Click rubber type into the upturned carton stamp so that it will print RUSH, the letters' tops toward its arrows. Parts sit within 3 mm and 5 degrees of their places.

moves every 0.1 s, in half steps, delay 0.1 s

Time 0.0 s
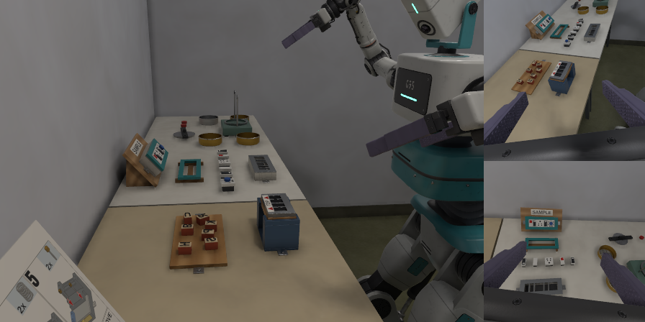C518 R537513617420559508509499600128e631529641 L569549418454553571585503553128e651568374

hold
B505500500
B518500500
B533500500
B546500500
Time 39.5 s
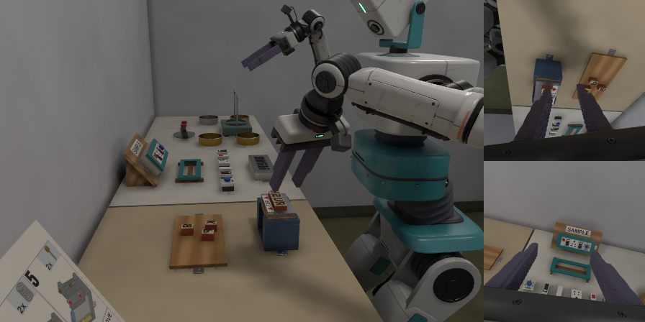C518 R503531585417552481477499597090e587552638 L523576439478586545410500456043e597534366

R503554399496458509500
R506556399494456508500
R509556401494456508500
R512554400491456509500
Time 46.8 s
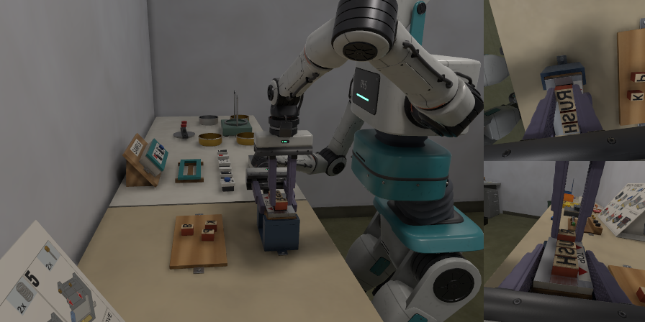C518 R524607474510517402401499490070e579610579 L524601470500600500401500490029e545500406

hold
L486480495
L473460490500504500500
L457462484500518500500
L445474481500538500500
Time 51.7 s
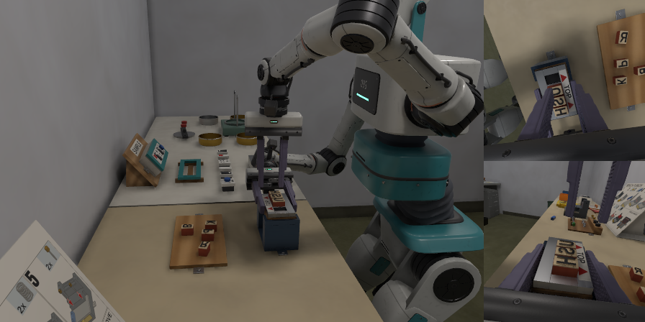C518 R524607474510517402401499490070e579610579 L520591474499600499400499495037e545497409

L509528504
L500516500
L497508498
hold
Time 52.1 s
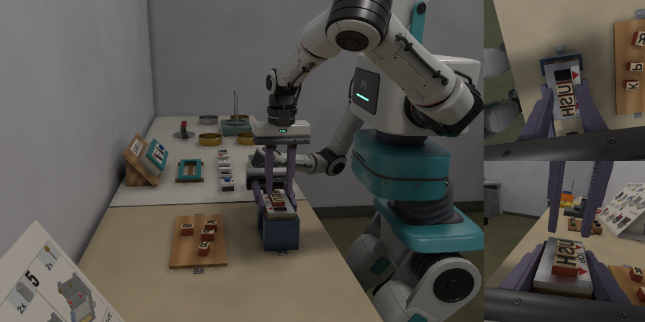C518 R524607474510517402401499490070e579610579 L523596475500600500401500489037e544497411

hold
L497502500
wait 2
L497516498
L497530498
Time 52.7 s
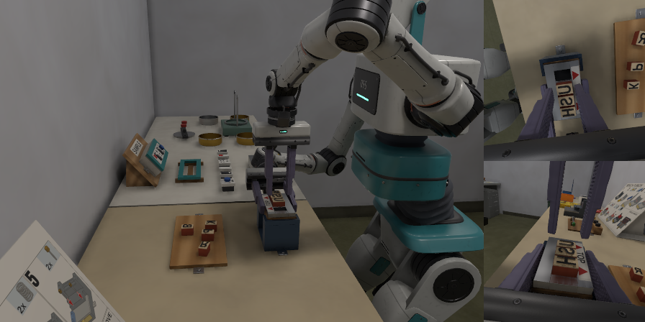C518 R524607474510517402401499490070e579610579 L523597476500600500401500489037e544497411

L497530500e494500513
L497522500e498490516
L497516498e500492510
L497512498e498496506
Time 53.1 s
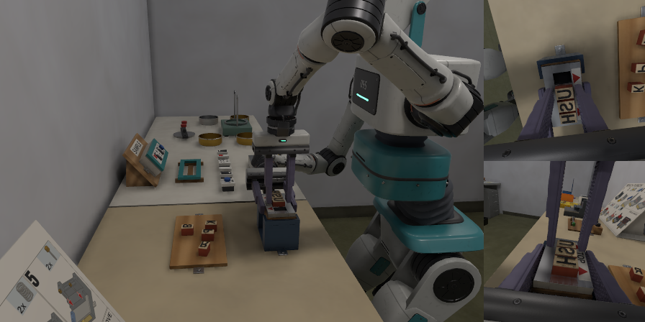C518 R524607474510517402401499490070e579610579 L523602475500600500401500489037e543497413

L497506500
hold
hold
L497502498500500500477
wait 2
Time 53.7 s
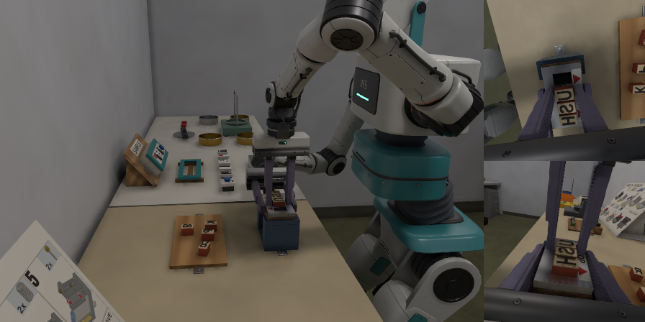C518 R524607474510517402401499490070e579610579 L523603475500600500401500489037e542496414

L497502500
hold
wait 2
L497498500
L497496500
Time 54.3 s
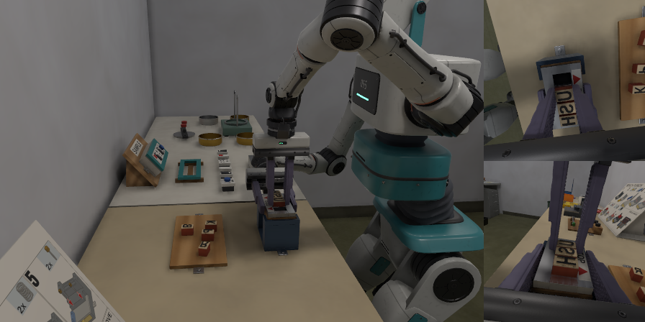C518 R524607474510517402401499490070e579610579 L523603475500600500401500489029e542496414

L497492500
L497494500
L497492500
L496490499
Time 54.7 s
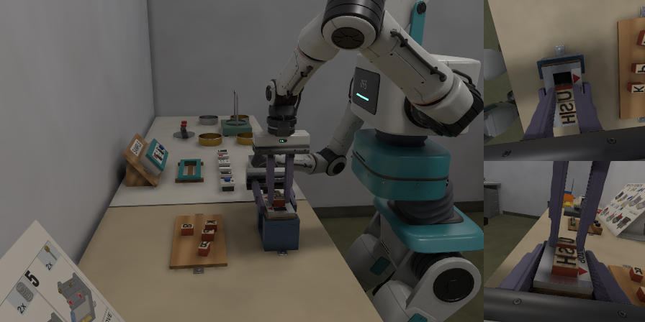C518 R524607474510517402401499490070e579610579 L523602475500600500401500489029e543496414

hold
L498500499
hold
hold
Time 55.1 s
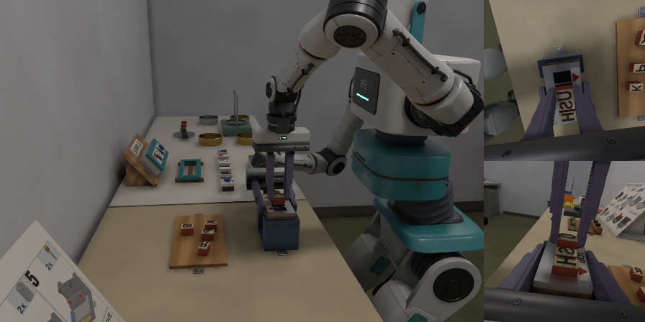C518 R524607474510517402401499490070e579610579 L523600475500600500401500489029e543495414

L483482496501502498500
L468462490501506498500
L448464483500520500500
L432476479500536500500
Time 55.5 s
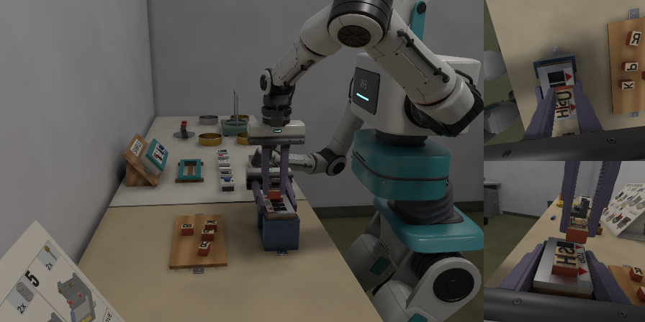C518 R524607474510517402401499490070e579610579 L519595474500600500400500493029e545495412

L420490475500552500500
L416498473500564500500
L418506474499570502500
L421512476500572503500
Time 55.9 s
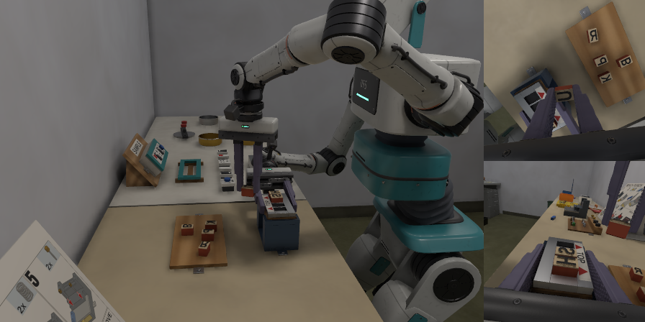C518 R524607474510517402401499490070e579610579 L502592469501600500406501534029e542501409

L427518478502572501500
L430522477500572500500
L432528479499574502500
L432532481500572503500
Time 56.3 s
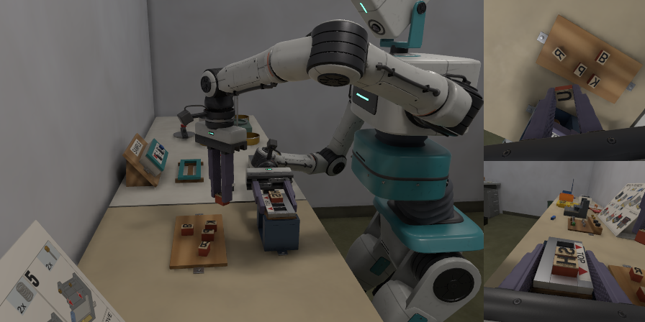C518 R524607474510517402401499490070e579610579 L487596464501600500437500578029e537510410

L433540480500572503500
L433546480502572501500
L438558480500568500500
L446566483500562503500
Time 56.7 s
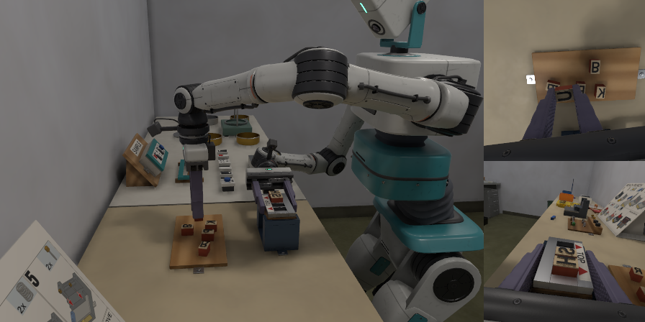C518 R524607474510517402401499490070e579610579 L473604460501600500486500599029e532520415

L459570488500546503500
L470566491500530503500
L483556496500514500500
L491540499500504500500
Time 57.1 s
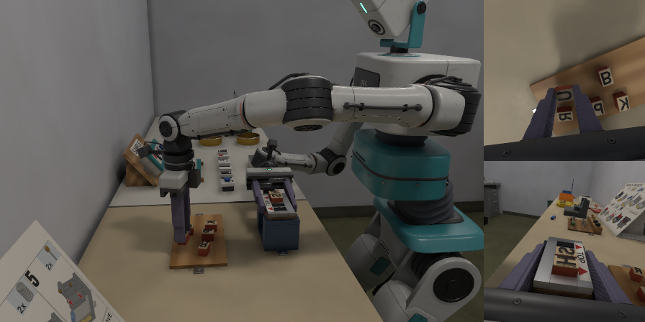C518 R524607474510517402401499490070e579610579 L465619457500600500517500599029e528531420

L496522499e498504506
L498510499500500500510
L498504499500500500508
hold
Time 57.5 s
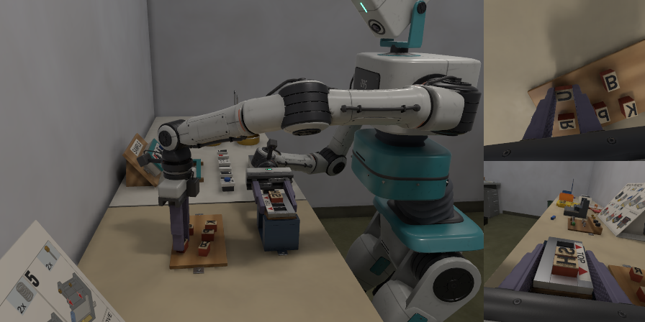C518 R524607474510517402401499490070e579609579 L465622457500600500518500598029e527533422

hold
L497500500
L497490500
L498478499
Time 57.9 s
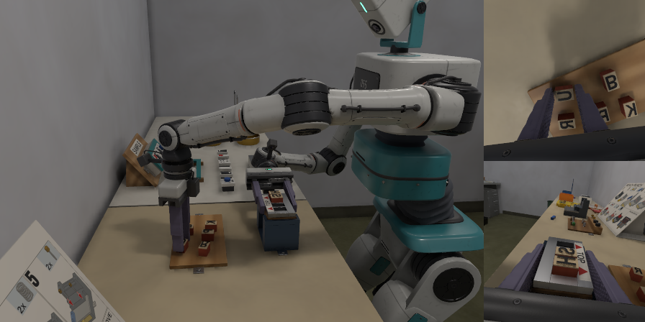C518 R524607474510517402401499490070e579609579 L465622457500600500518500598037e527533422

L503458500500504500500
L509442504500512500500
L525428513501528498500
L543422518501540498500
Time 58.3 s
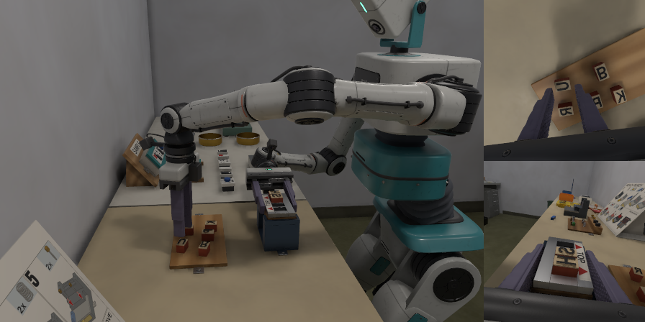C518 R524607474510517402401499490070e579609579 L467611458500600500524500597037e528528420

L560428526500550500500
L572440529498558499500
L579452534500562497500
L582462536500562497500e521470478
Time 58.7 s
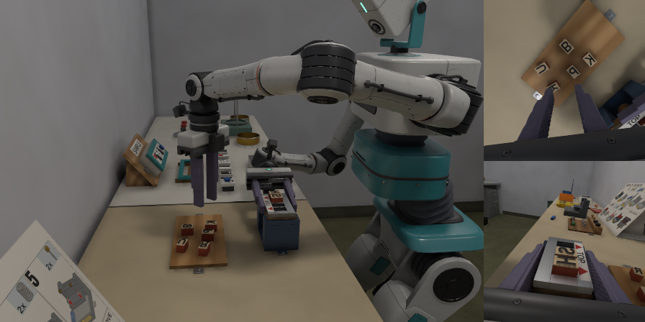C518 R524607474510517402401499490070e579609579 L481595464499600500560501580037e533518412

L587474537501562498500e520472482
L588480538501564498500
L593488539501562496500
L594498540501556496500
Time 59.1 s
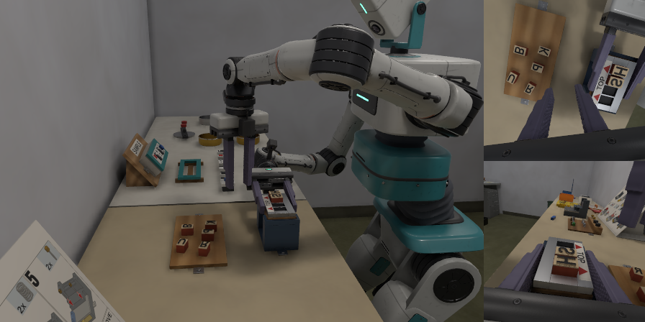C518 R524607474510517402401499490070e579610579 L501589472498600500590501543037e538512408

L588510538500546497500
L576520534501536498500
L553530525501522498500
L531536515
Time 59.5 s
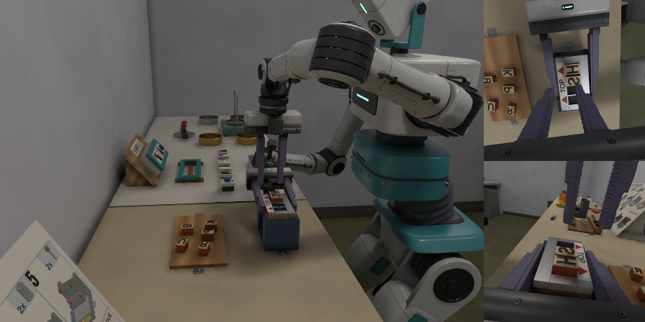C518 R524607474510517402401499490070e579610579 L520591480499600500599501512037e538511408

L513528506500502497500
L502516501
L498508499501500498500
hold
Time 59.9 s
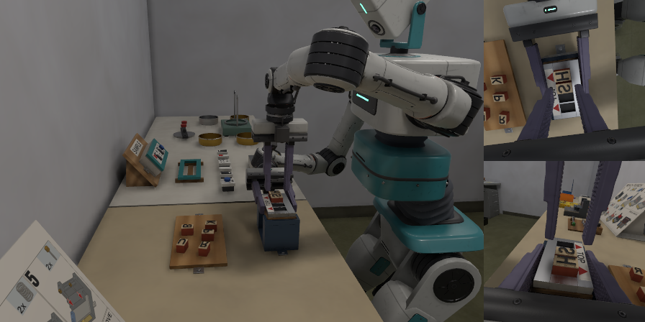C518 R524607474510517402401499490070e579610579 L523596482500600500600500510037e536513410

hold
L496502499
hold
hold
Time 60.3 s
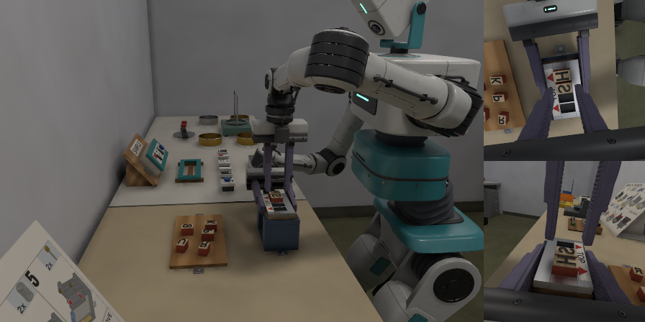C518 R524607474510517402401499490070e579610579 L523596481500600500599500510037e537513409

L497518498e498500503
L497532498
L498532499
L497524500
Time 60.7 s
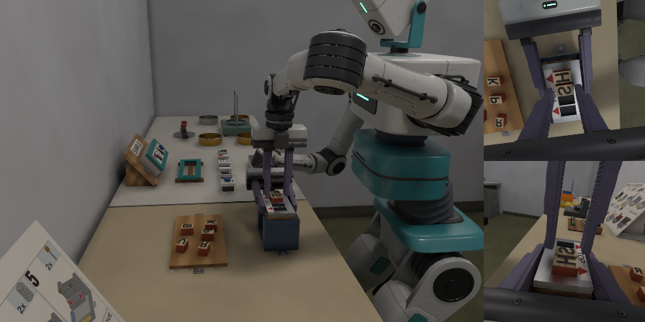C518 R524607474510517402401499490070e579609579 L523600481500600500599500510037e536514410

L497516500
L497510498500498500500
L498506499
hold
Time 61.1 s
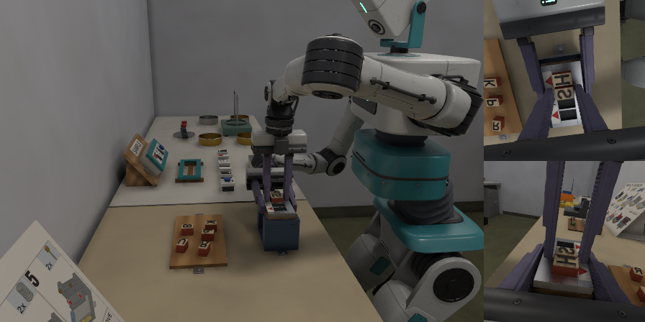C518 R524607474510517402401499490070e579610579 L523603481500600500599500511037e535515410

hold
L497502498501500498477
hold
hold
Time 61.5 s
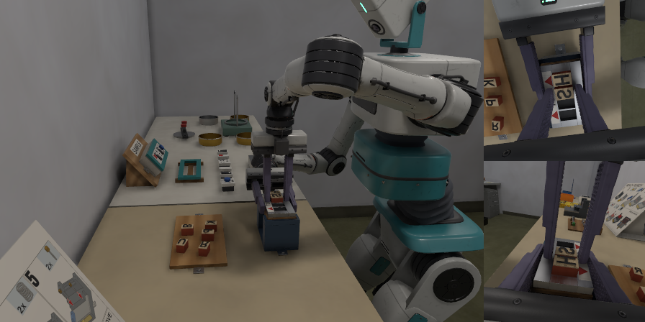C518 R524607474510517402401499490070e579610579 L523603481500600500599500511037e535516410

hold
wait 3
L497498500
L497496500
L497492500
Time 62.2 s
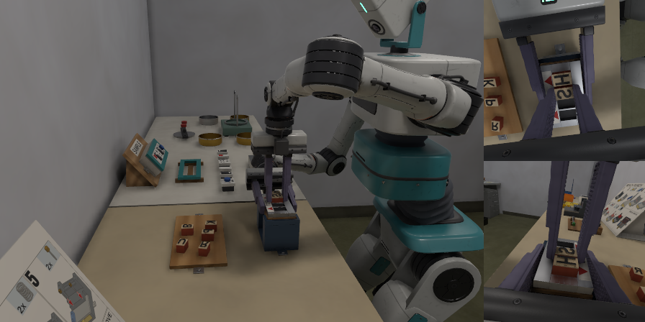C518 R524607474510517402401499490070e579610579 L523603481500600500599500511029e535516410

L496492499
L496492499
L497492500
L498496499
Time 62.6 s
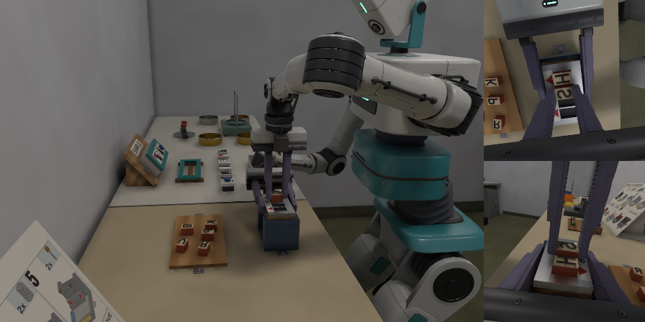C518 R524607474510517402401499490070e579610579 L522601481500600501599500511029e536515409

hold
hold
hold
L497488498500494500500
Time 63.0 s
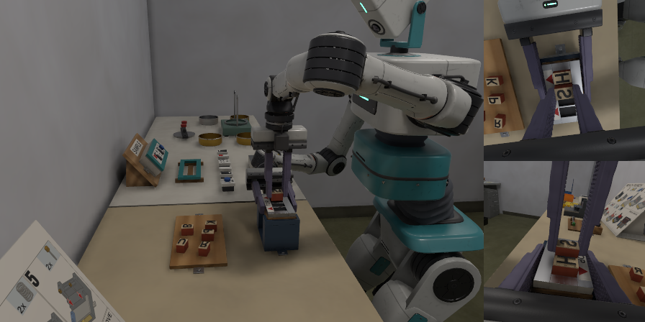C518 R524607474510517402401499490070e579610579 L523600481500600500599500511029e536514409

L498474496500484500500
L498478496498460499500
L498490496498436499500
L498496496500422500500e508480503
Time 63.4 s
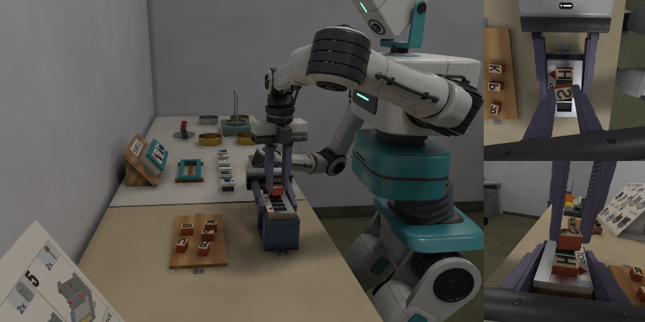C518 R524607474510517402401499490070e579609579 L523596481500600500595500533029e537512409

L498496496500416500500
L497496498501414498500
L498496496501412498500
L496496495500412500500e509478504
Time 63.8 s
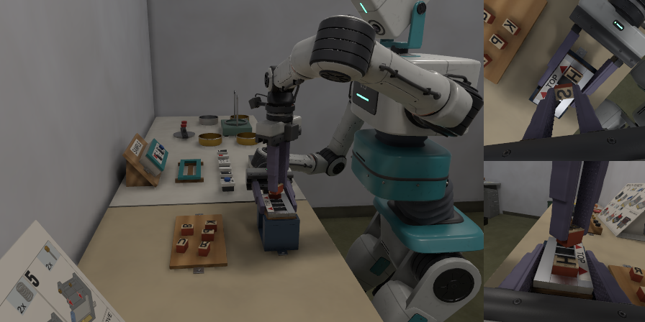C518 R524607474510517402401499490070e579610579 L523595480500600500563500577029e538508409

L496498495498412499500
L498498496498412499500
L498498496500412500500
L499498494500414500500e509476504
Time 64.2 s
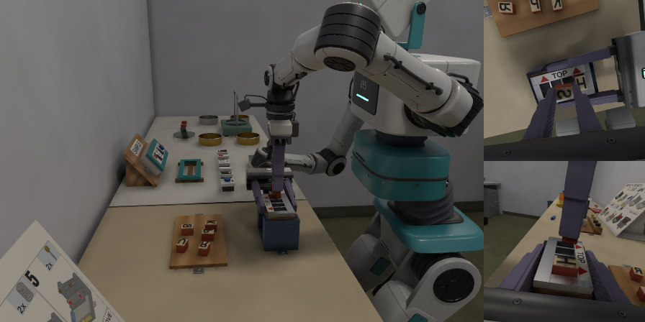C518 R524607474510517402401499490070e579610579 L523594479500600500493500600029e540504410

L497500493500412500500
L496500495500412500500
L499500494498412499500
L497500493500412500500
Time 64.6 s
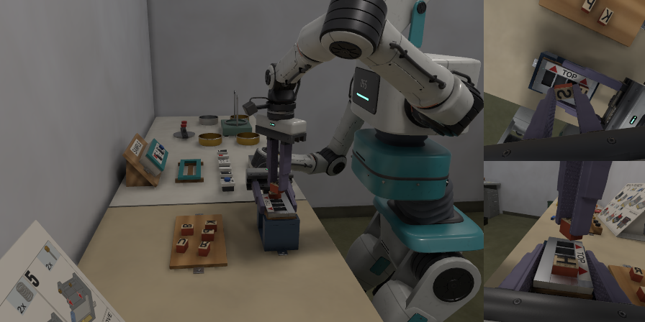C518 R524607474510517402401499490070e579609579 L523593478500600500439500579029e542499411

L497502493500412500500e514476508
L499504492501414498500
L499506492501420498500
L497508493500436500500
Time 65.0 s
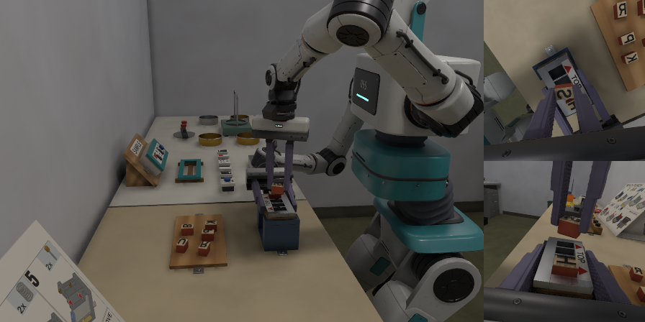C518 R524607474510517402401499490070e579610579 L523594477500600500402500518029e545495412

L496510495498456499500
L497512498498478499500
L498510499
L498506499
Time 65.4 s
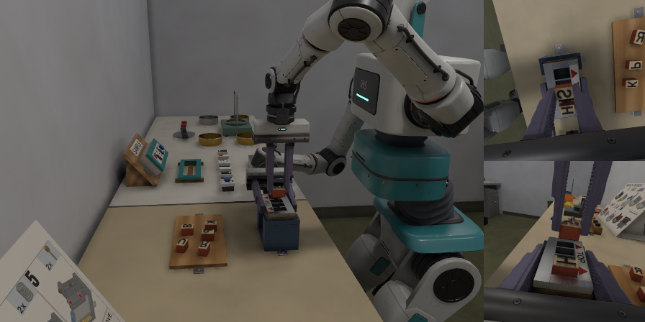C518 R524607474510517402401499490070e579610579 L523595476500600499401500490029e545493414

L498504499501500498500
hold
hold
L496502499
hold
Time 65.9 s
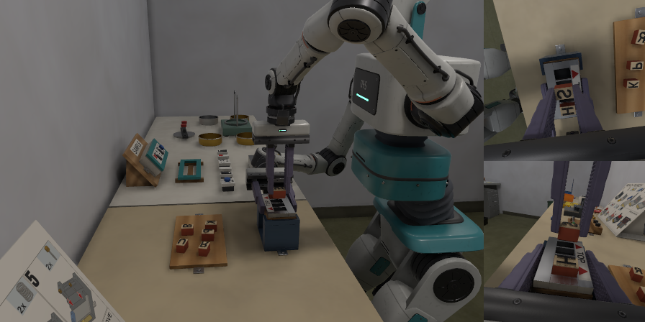C518 R524607474510517402401499490070e579610579 L523596476500600500401500490029e545493414

L497504500
L497514500
L497526500
L497528500502500501500
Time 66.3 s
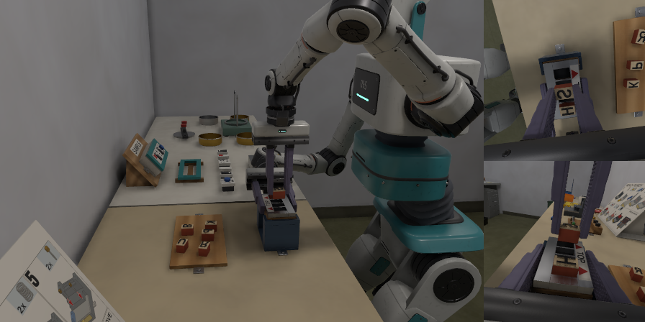C518 R524607474510517402401499490070e579610579 L523597476500600500401500490029e545494414

L497522498
L498520499
L498522499
L498522499
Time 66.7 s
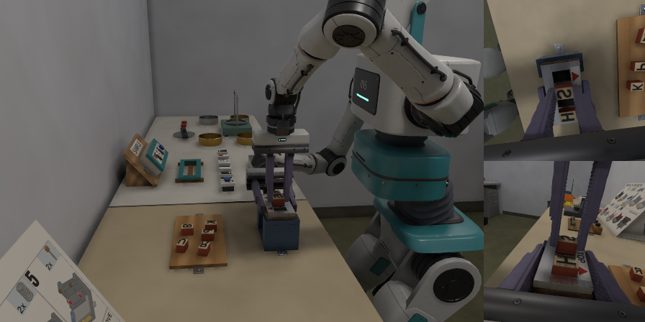C518 R524607474510517402401499490070e579610579 L523601476500600500401500490029e543495415

L496520499
L496520499e495498514
L496524499
hold
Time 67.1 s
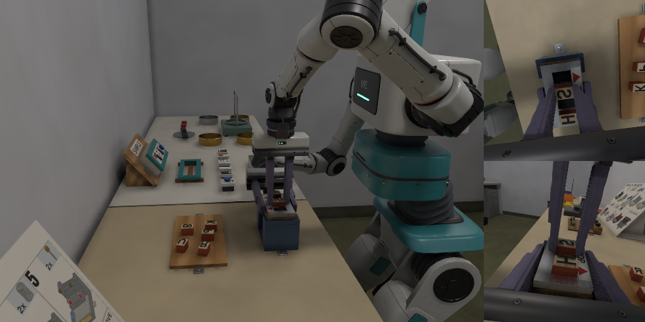C518 R524607474510517402401499490070e579610579 L523603476500600500401500490029e542495416

hold
L497514498500500500510
L497506498500500500508
L497504498
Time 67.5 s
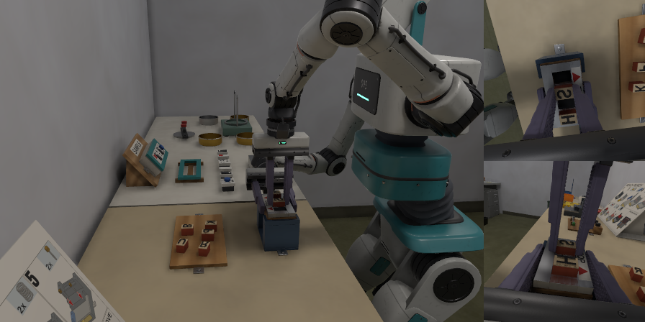C518 R524607474510517402401499490070e579610579 L523603476500600499401500490029e542495417

hold
L497500500
L496498502
L497482505
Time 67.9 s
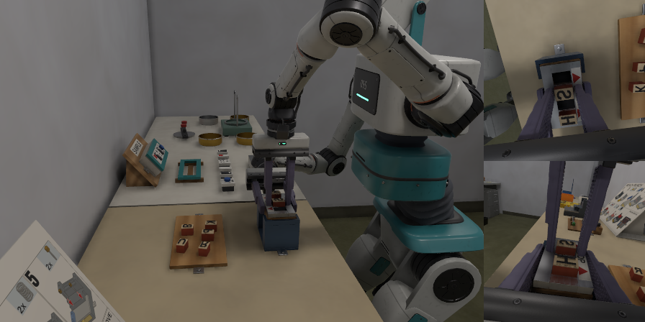C518 R524607474510517402401499490070e579610579 L523604476500600500401500490037e542495417

L496464512
L492458531
L492464549
L492484549
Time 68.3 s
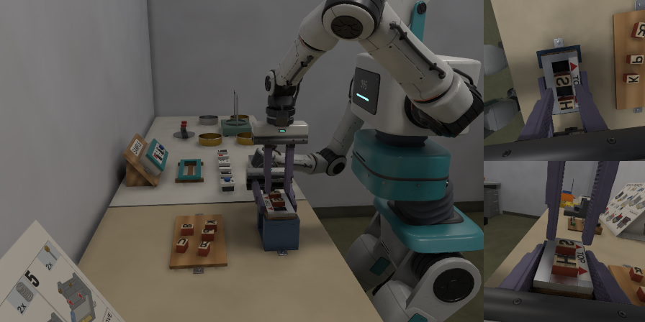C518 R524607474510517402401499490070e579610579 L522596481499600500401499490037e544492418

L492504539
L495512521
L497510505
hold
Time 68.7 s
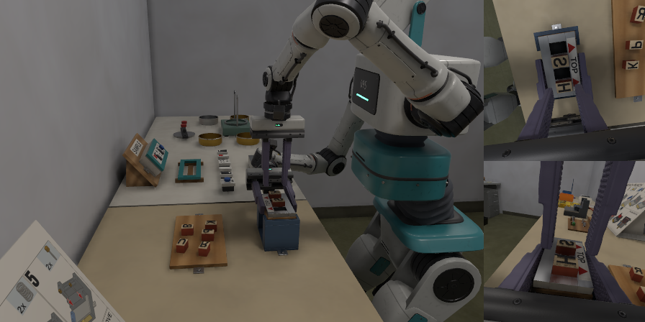C518 R524607474510517402401499490070e579610579 L522596488500600499401500490037e541492426

L497504498
L497504500
hold
hold
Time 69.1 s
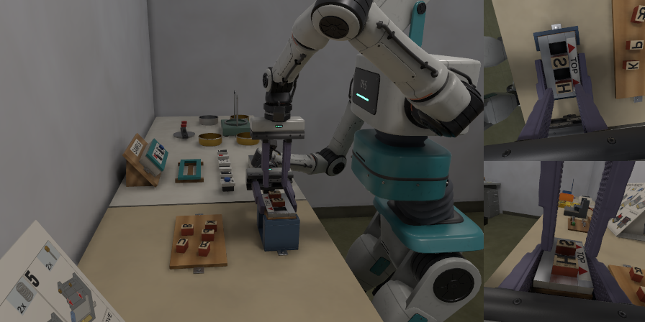C518 R524607474510517402401499490070e579610579 L522596488500600500401500490037e541492426

hold
L497516498501500498500e498500506
L498530499e497500515
L498532499e496500517
L497524500e497500515
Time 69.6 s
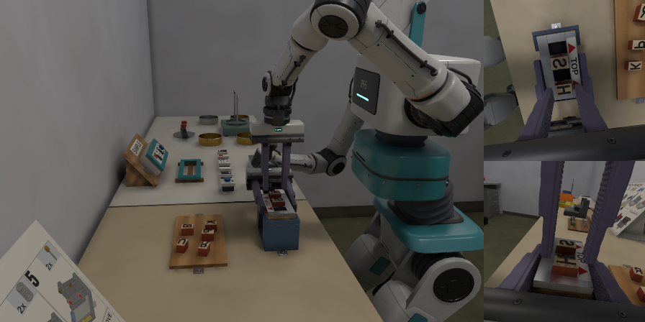C518 R524607474510517402401499490070e579610579 L522599488500600500401500490037e541492427

L497518500e497500510
L498512499e499500504
L497506498
hold
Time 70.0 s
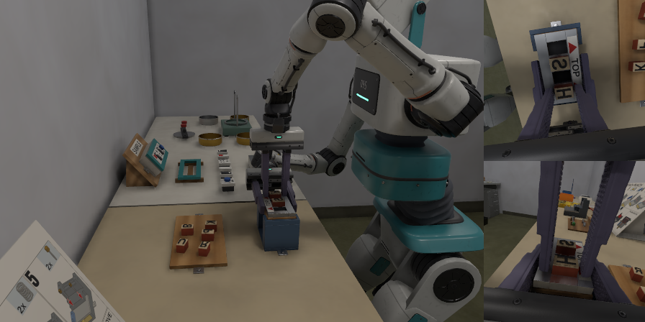C518 R524607474510517402401499490070e579610579 L522603488500600500401500490037e540492430

hold
L498502499500500500477
hold
hold
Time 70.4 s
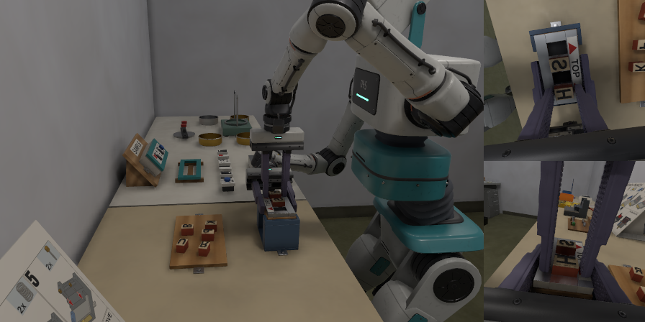C518 R524607474510517402401499490070e579610579 L522603488500600500401500490035e540492430

L497502500
hold
L497498500
L497496500
L497492500
L497488500
L497484500
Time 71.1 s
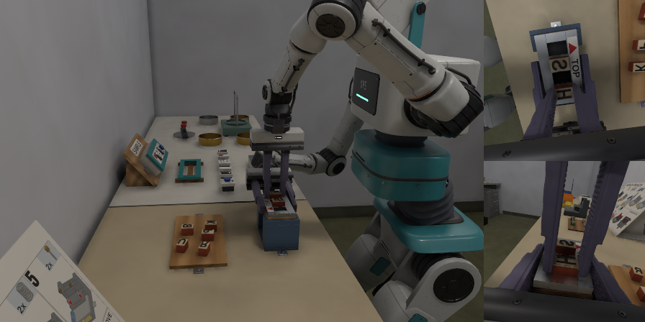C518 R524607474510517402401499490070e579610579 L522603488500600500401500490029e540492430

L498488499
L497496498
hold
hold
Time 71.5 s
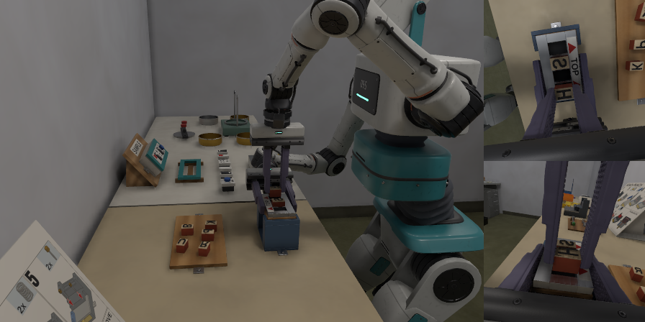C518 R524607474510517402401499490070e579610579 L522600488500600500401500490029e541491429

hold
L500484490
L500470483501508498500
L498476482501528498500
L499488484500546500500
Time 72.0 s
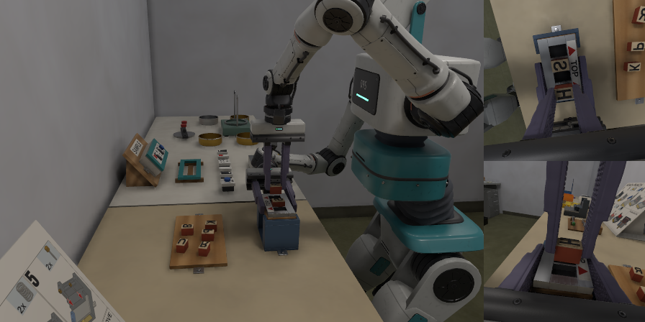C518 R524607474510517402401499490070e579610579 L522598487500600500400500490029e543490425

L499494484500564500500
L499496484500576500500
L499498484500580500500
L500498486500582500500
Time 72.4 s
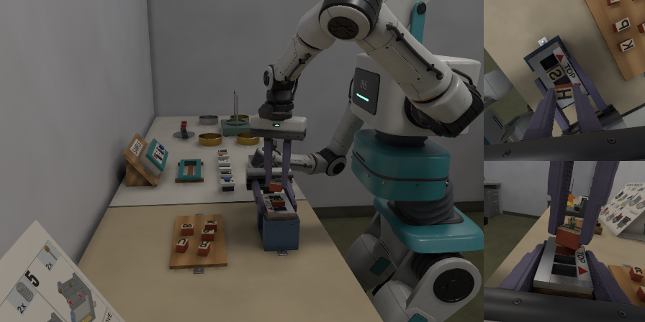C518 R524607474510517402401499490070e579610579 L522594483500600501407500537029e543493419

L499500487500582500500
L498500486500582500500
L499500487500582500500
L498500489500582500500e500514483
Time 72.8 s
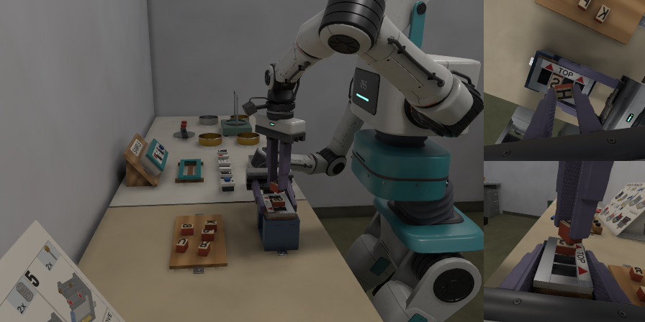C518 R524607474510517402401499490070e579610579 L523594480500600500446500584029e542498413

L499500487498582499500e499514484
L499500487500582500500e500516483
L499502487501582498500
L498502486501582498500
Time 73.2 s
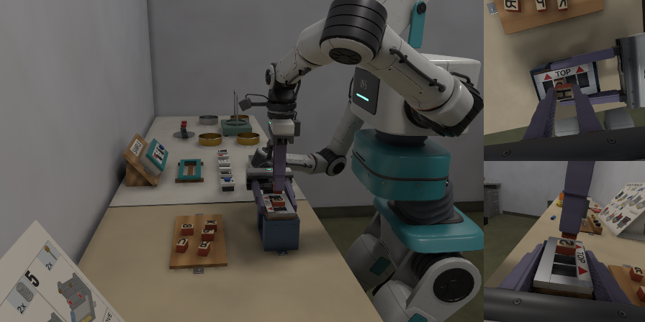C518 R524607474510517402401499490070e579610579 L523593478500600500498500600029e542502409

L498502486500582500500
L499502487500582500500
L499502487500582500500e503512485
L499504484500580500500e504514483
